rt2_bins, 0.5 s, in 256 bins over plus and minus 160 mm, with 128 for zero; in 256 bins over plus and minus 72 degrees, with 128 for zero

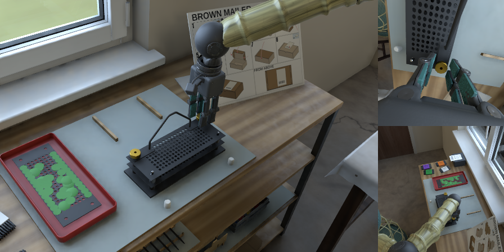R 682 -350 93, 0 0 -100, 95 -31 0, 35. Base. Camera 283 406 798, 37 -65 -66, -82 -57 9

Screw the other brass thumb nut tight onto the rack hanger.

0 129 128 128 128 128 229 175 128 128 128
